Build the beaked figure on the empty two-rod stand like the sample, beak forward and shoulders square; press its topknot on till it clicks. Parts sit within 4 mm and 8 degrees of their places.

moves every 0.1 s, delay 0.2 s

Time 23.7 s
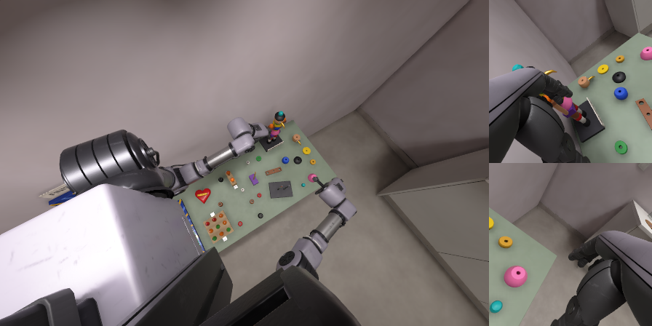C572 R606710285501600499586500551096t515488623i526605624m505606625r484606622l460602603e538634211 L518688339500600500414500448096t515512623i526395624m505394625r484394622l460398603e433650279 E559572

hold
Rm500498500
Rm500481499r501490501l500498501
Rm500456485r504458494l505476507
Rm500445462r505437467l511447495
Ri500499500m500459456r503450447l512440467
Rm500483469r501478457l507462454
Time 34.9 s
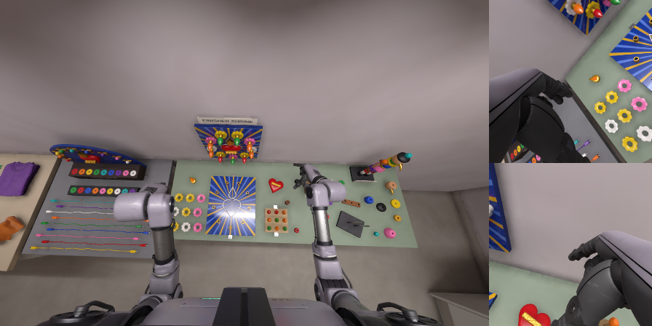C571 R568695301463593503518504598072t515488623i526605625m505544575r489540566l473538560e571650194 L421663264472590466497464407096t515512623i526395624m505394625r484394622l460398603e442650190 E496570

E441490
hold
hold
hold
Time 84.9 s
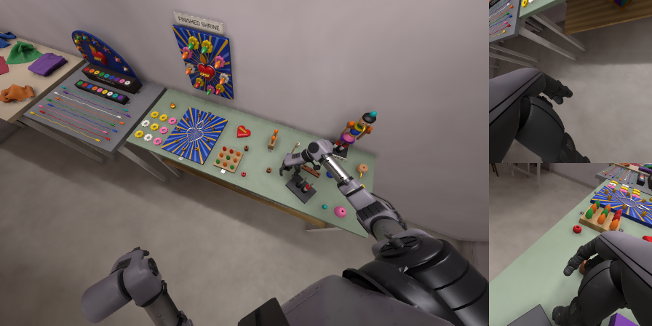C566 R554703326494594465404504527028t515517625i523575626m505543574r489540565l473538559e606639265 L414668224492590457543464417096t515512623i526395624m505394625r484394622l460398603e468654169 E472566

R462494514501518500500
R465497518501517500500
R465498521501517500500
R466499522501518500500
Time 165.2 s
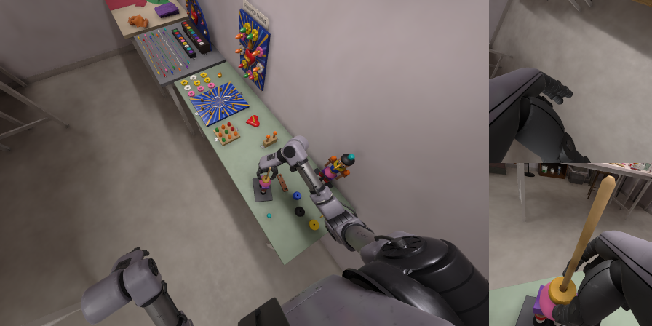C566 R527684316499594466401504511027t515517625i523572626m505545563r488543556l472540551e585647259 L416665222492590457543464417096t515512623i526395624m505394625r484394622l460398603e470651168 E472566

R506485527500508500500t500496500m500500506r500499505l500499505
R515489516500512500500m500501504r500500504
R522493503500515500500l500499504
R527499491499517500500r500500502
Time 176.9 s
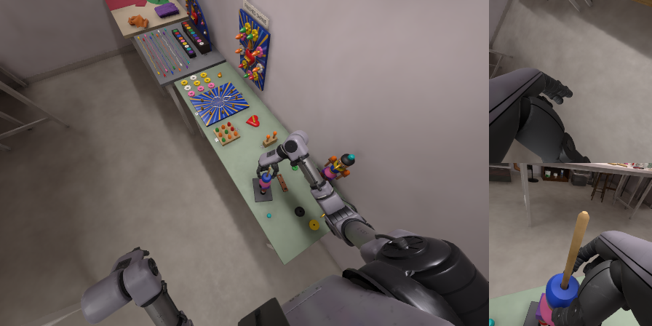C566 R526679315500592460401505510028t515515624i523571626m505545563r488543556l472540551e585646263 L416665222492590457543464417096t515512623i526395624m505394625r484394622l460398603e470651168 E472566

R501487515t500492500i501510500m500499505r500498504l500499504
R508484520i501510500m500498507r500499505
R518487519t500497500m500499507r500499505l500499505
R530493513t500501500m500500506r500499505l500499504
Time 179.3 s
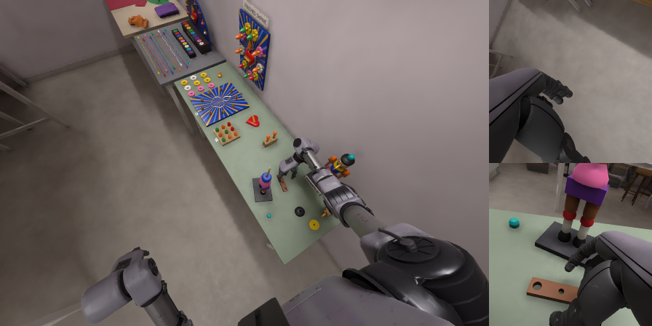C566 R560719326510593465401504484038t515510624i524583626m505543574r489540566l473538559e584640278 L416665222492590457543464417096t515512623i526395624m505394625r484394622l460398603e470651168 E472566

R495511499i500496500
R498513500t500503500i500495500
R499514500t500503500
R500513500t500503500
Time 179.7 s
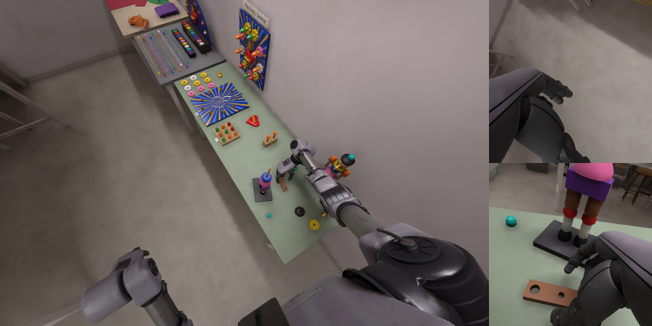C566 R557723325510593465401504484033t515513624i523579626m505543574r489540566l473538559e580640278 L416665222492590457543464417096t515512623i526395624m505394625r484394622l460398603e470651168 E472566

R500512500t499500500i500498499
R500508499t500505500i500494499m500500499r500500499
R500502500t500501500i500500499m500501500r500500501
Rt500503500i500499500r500500501
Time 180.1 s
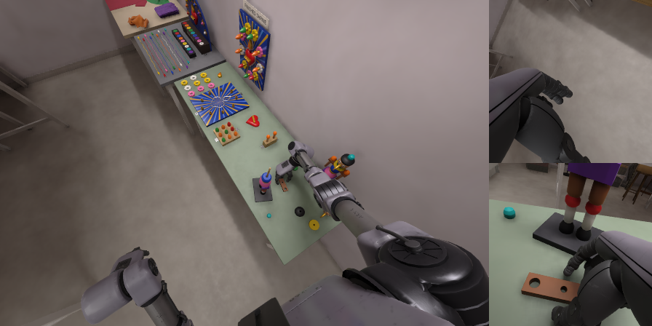C566 R557729324509593465401504484028t515516624i523574626m505543574r489540566l473538559e574638284 L416665222492590457543464417096t515512623i526395624m505394625r484394622l460398603e470651168 E472566

Ri500503501m500500501
Ri500500501
Rt500505500i500496500
Ri500494500
Rt500505500i500494500
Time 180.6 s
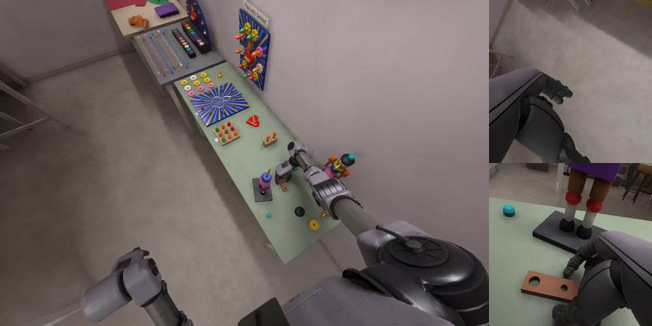C566 R557730324510593465401504484025t515518624i523573626m505544575r489540566l473538559e574638284 L416665222492590457543464417096t515512623i526395624m505394625r484394622l460398603e470651168 E472566

Rt499505500i499495500
Rt499505500i499494500
Rt499505500i499494500
Rt500506500i500496500
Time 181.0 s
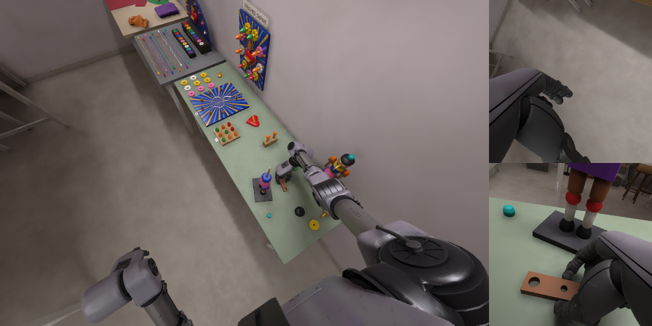C566 R557729324510593465401504484016t515524625i522566626m505544575r489540566l473538559e574638284 L416665222492590457543464417096t515512623i526395624m505394625r484394622l460398603e470651168 E472566

Rt500507498i499494498m500500499r500500499
Rt501513496i499488495m500500497r500500497l500500498
R499499500t501518494i499482493
R499491500i499484494m500500497r500500497l500500497
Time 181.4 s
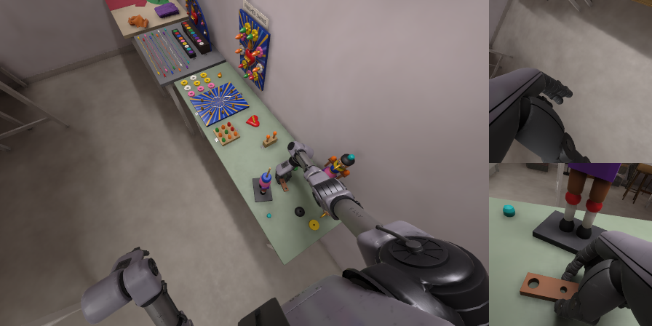C566 R557729325510593465401505484014t515525625i522563626m505544574r489540566l473538559e574638284 L416665222492590457543464417096t515512623i526395624m505394625r484394622l460398603e470651168 E472566

R499480500499501500500t502512497i499489496m500500497r500500497
R498468498499502500500t503510498i499491497m500500497r500500497l500500498
R495458498500503500500t504512498i499489497m500500497r500500497l500500498
R494453497500503500500t504513497i499487496m500500497r500500497l500500498
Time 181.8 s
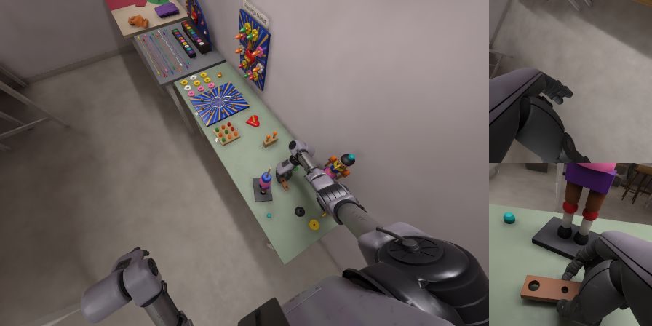C566 R556723325510593464401505485012t513526624i522563625m505544570r489540562l473538556e578639280 L416665222492590457543464417096t515512623i526395624m505394625r484394622l460398603e470651168 E472566

R493450497499503501500t503515496i499485494m500500497l500501498
R493450498499503501500t503517496i499483494m500500497r500501497l500501498
R493449498499504500500m500500497l500501498
R493449498499504500500l500501498
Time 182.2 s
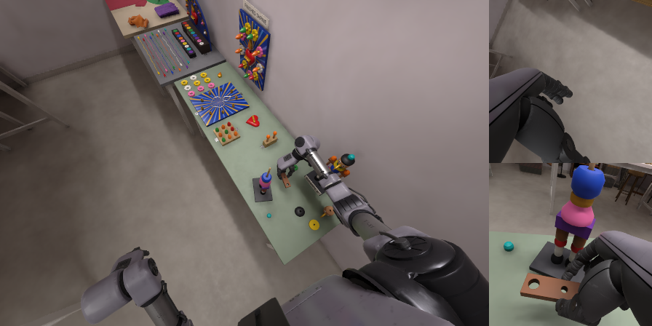C566 R554702323508593465401505489012t514526624i522563625m505544566r489540558l473538553e591641271 L416665222492590457543464417096t515512623i526395624m505394625r484394622l460398603e470651168 E472566

R493450498499503501500m500501498r500501499
R492449498499503501500
R492449498499504501500
R491450497499504501500
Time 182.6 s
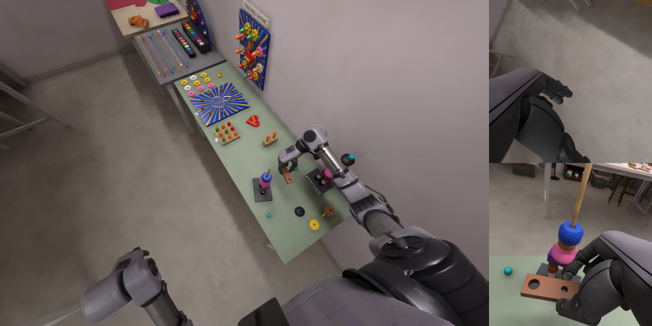C566 R550680322507593464400505494012t514526624i522563625m505544563r488542556l472540551e603636270 L416665222492590457543464417096t515512623i526395624m505394625r484394622l460398603e470651168 E472566

R489450497499504500500
R487451497499504500500
R484452496500503501500
R481459494500503501500
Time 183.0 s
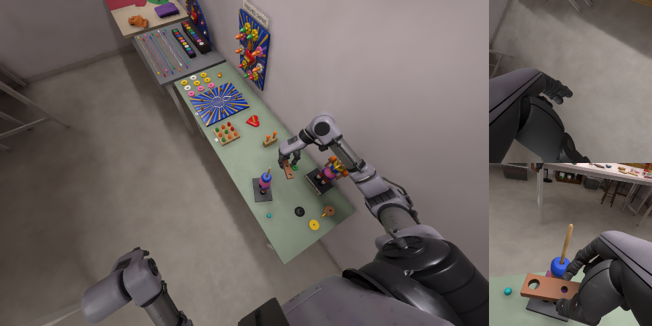C566 R546658321505593464400505500012t514526624i522563625m505545563r488542556l472540551e612628274 L416665222492590457543464417096t515512623i526395624m505394625r484394622l460398603e470651168 E472566

R477470493499503500500
R471483491499503500500
R470496491
R476506492500501501500t504514496i499485495r500501500l500501500
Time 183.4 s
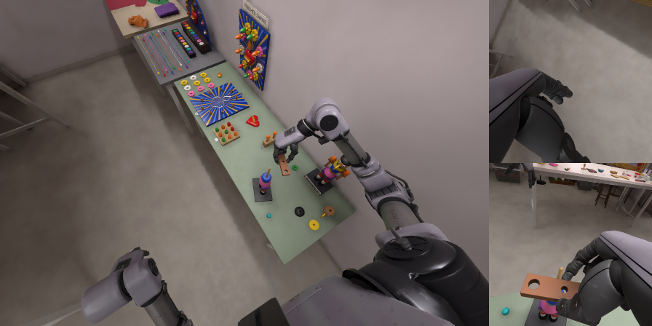C566 R537642318503593464400505505012t514526624i522563625m505545563r488542556l472540551e611625280 L416665222492590457543464417096t515512623i526395624m505394625r484394622l460398603e470651168 E472566

R482510495500502500500t504509498i499490497
R491508497t503507499i499492498
hold
Rt501508498
